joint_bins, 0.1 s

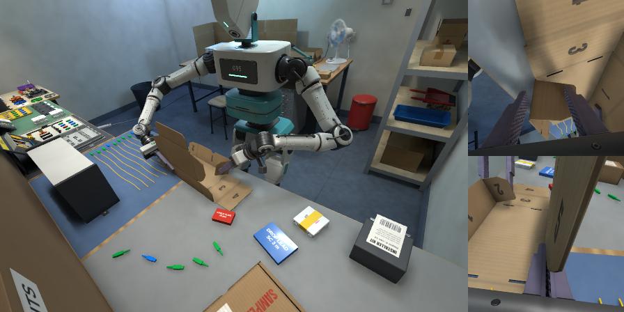R joints 67 48 -94 72 -26 53 -101, 526 -128 48, 7 88 -47, 100 -8 0, 2. L joints 17 45 -31 117 78 -68 119, 394 90 47, 12 -70 -71, 97 -8 24, 60. Torso joints 360. Base. Camera 900 610 660, -58 -54 -60, -62 78 -11

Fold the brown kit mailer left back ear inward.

128 128 128 127 128 128 128 0 134 128 130 116 137 123 120 39 128 128 128 128
